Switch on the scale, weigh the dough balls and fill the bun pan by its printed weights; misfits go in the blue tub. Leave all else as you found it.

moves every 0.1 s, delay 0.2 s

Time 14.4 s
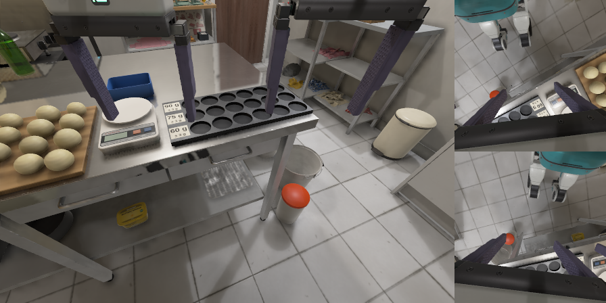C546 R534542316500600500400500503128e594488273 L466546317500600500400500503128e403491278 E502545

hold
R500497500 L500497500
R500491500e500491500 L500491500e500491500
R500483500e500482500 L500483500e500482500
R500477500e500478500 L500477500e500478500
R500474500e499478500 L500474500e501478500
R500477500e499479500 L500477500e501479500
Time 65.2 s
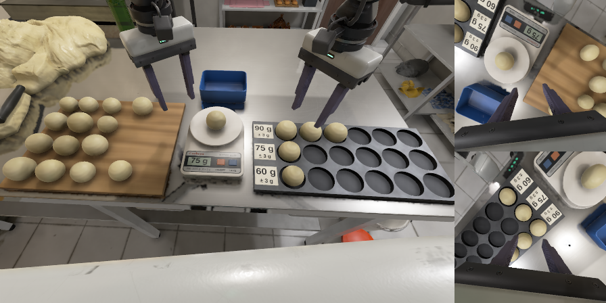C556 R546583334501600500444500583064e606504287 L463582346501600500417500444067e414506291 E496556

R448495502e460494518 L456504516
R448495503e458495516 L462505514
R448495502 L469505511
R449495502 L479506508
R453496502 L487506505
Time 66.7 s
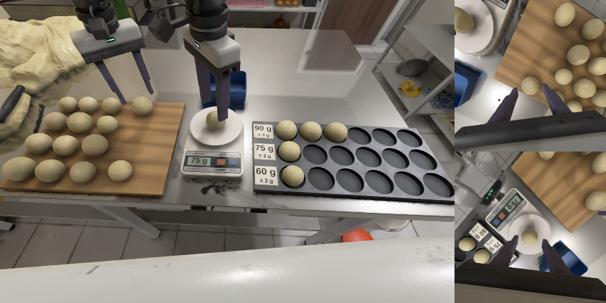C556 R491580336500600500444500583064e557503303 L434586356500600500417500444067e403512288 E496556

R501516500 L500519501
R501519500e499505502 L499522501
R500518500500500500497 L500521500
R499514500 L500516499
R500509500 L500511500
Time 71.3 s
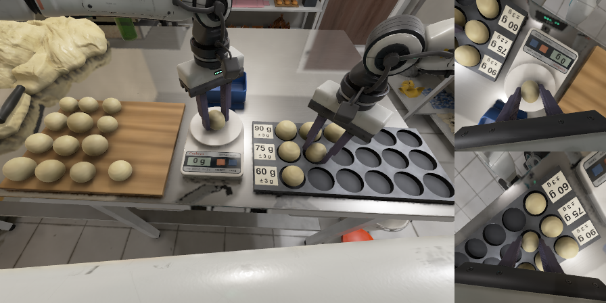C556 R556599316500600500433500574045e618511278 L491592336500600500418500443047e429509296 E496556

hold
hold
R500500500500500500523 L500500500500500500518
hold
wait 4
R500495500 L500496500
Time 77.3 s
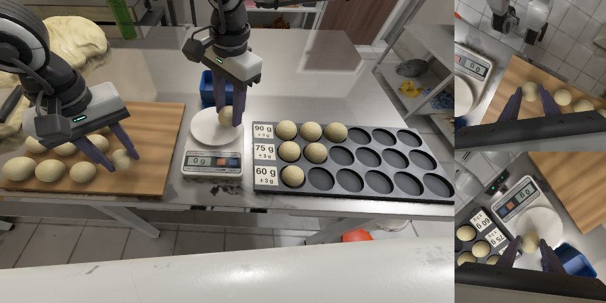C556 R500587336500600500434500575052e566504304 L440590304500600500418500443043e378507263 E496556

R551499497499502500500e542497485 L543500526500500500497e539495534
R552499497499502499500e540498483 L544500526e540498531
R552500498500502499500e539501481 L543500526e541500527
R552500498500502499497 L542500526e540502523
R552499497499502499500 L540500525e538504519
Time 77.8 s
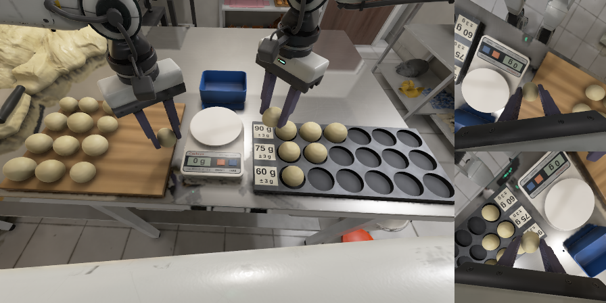C556 R528586335499600500437499578050e591503296 L462588318499600499418499443042e399503282 E496556

R552499498499502500500 L537500523e537506516
R551499498500502500500 L532501520e532506512
R551499497500502499500 L527502518501500499500e528505509
R552499497500502499500 L521504514e522507507
R551500498500502499500 L515506510
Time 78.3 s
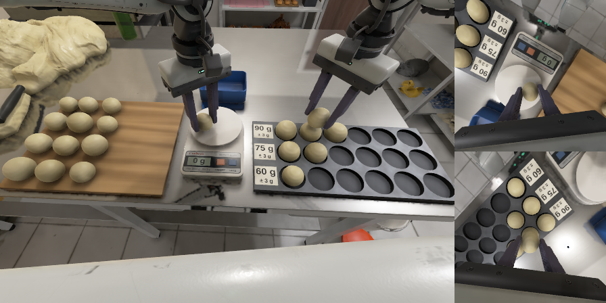C556 R557586334499600500440499580049e612506283 L484588331499600499418499443042e421506293 E496556

R548503498500502499500 L509507506
R544506498e518519481 L502506503
R535514498499501499497 L499504500
R524521499
R512522500500501499500
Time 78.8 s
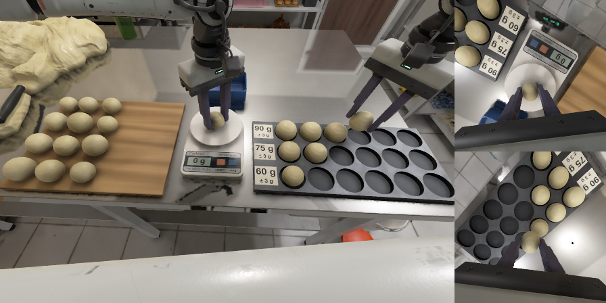C556 R586588332499600500443499582049e625515269 L491592336500600500418500443042e429509296 E496556

R504520500
R501515500
R500509500
R499504500
hold
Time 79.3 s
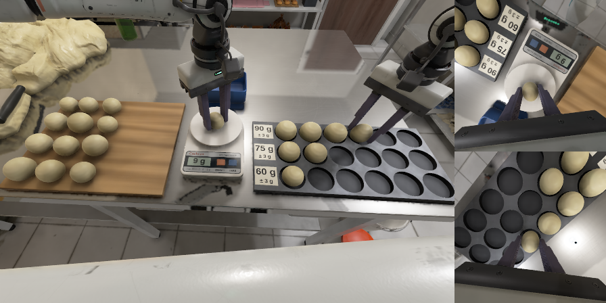C556 R591599332500600500444500583048e627519267 L491592336500600500418500443042e429509296 E496556

R500501500
hold
R500501500500500500517 L500500500500500500518
hold
hold
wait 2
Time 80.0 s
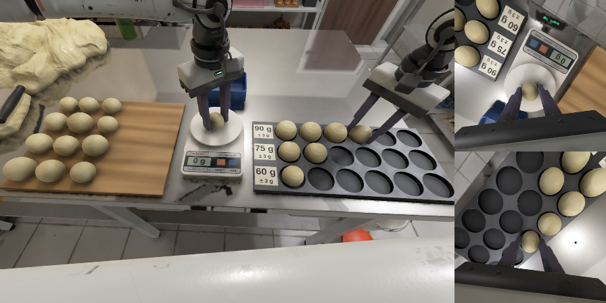C556 R591599332500600500444500583047e627520268 L491592336500600500418500443054e429509296 E496556

hold
R500498500 L500499500
R500492500 L500493500
R499485500 L499485501
R494477500 L494479501
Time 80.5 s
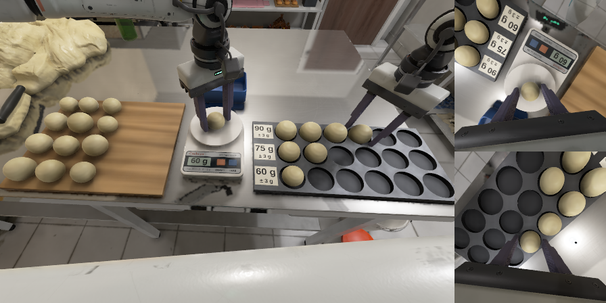C556 R591600332500600500444500583064e627520268 L491592336500600500418500443060e429509296 E496556

R486473501 L485477500
R472475502 L470484500500499500500
R460482501e485482517 L458493502500498500500
R453489502 L452500502499497500500
R450494502 L450501502499497500500e465499487
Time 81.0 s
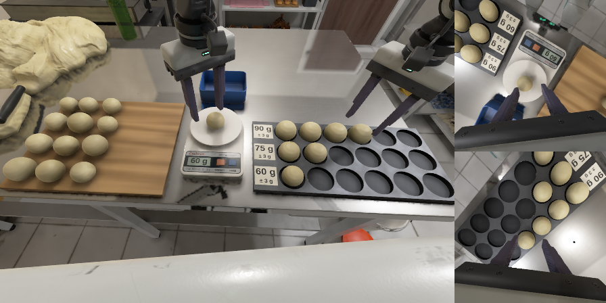C556 R584588333500600500444500583064e625516270 L483582336500600501418500443060e422505293 E496556

R449497502500500501500 L450502502500498501500
R450497502 L451502502500498501500
R450497502 L451502502499497501500
R450497503e467490524 L450502502500497500500
R449497503e465489522 L450502502500498500500
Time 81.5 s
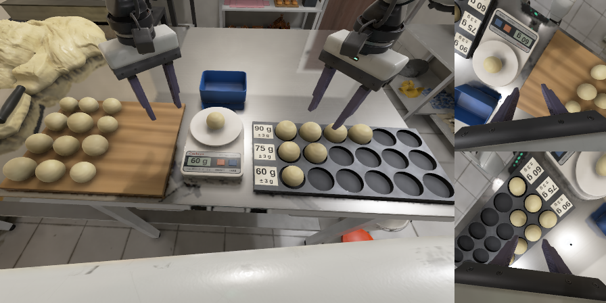C556 R557584333500600500444500583064e612508283 L456582337500600500421500439060e402505285 E496556

R450496502 L451502501500498501500
R450496502 L454502501500497501500
R450496503 L457502502e484503486
R450497502 L463503502500498500500
R450496502 L470503501
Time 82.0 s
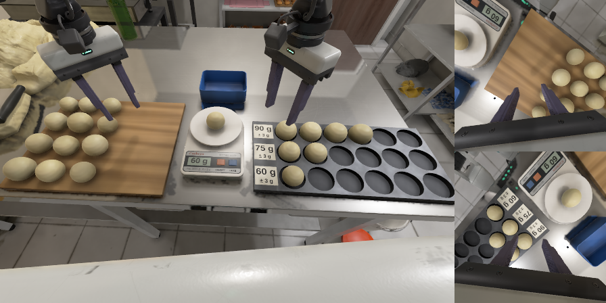C556 R528582335500600500444500583064e592503296 L429583338500600500424500435060e387509275 E496556

R452497502e459497509 L479505500499499501500
R456498502 L487506501
R463499502 L494505501
R470501502 L498502500
R478503502
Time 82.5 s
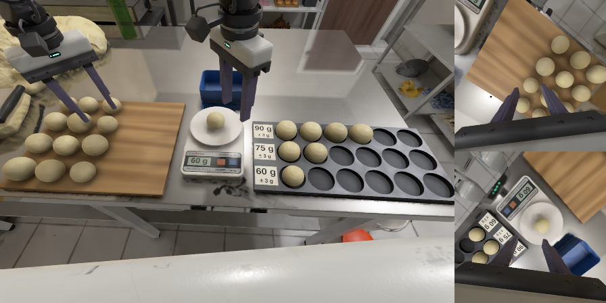C556 R501580335500600500444500583064e568502302 L414586338500600499425500434060e383511271 E496556

R486504501
R493503501
R498501500
hold
hold
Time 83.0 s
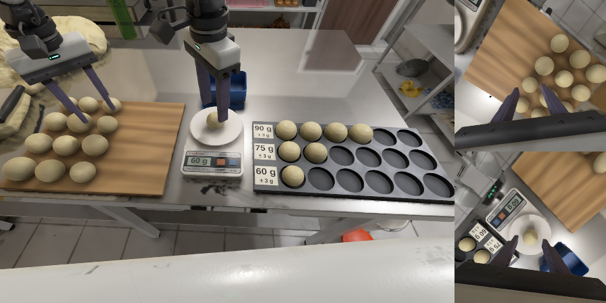C556 R491581336500600500444500583064e558504304 L414586338500600500425500433060e382511271 E496556

R500508500500500500497 L501510500500500500497
R500515500 L501520500
R500518500 L500524500
R500516500 L500521500501500500497
R501512500500500500497 L500517499
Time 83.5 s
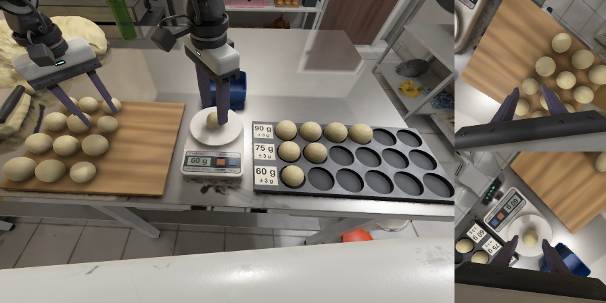C556 R491584336500600500444500583064e558506304 L414591338500600499425499433057e382513272 E496556

R500509500 L500511499
R500505500500500500497 L500506500
R500501500
hold
hold
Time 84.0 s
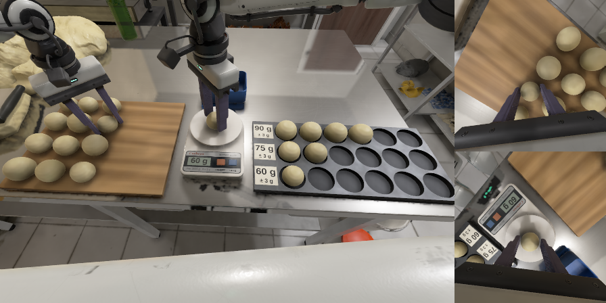C556 R491591336500600500444500583055e558509305 L414598338500600500425500433054e382516272 E496556

R500500500500500500497 L500499500500500500497
hold
R500500500500500500497
L500500500500500500497
R500500500500500500497
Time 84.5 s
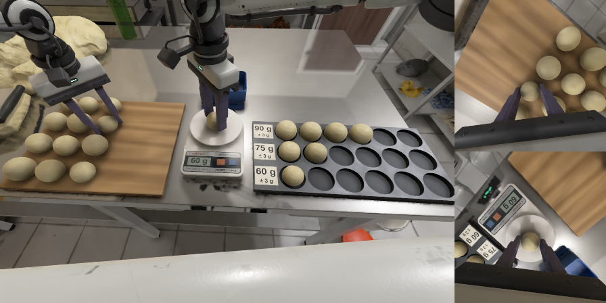C556 R491591336500600500444500583050e558509305 L414598338500600500425500433051e382516272 E496556

hold
R500498500 L500499501500500500497
R500495500500500500497 L500496501
R504492498 L502488500
R512491493500499500500 L503479500e502489498
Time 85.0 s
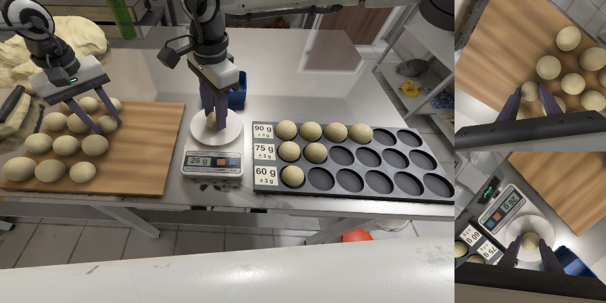C556 R491590336500600500444500583048e558508305 L414598338500600500425500433048e382516272 E496556

R522492487500498500497e525488495 L512474499500500500497e505486501
R532495482500498500500e535487492 L525474499e510486506
R539498478500498500500e542490490 L538481499e515488511
R542499475500498500500e545493487 L547492498e520491516
R544499474499498500497e545495485 L551499498500500500497e523493518
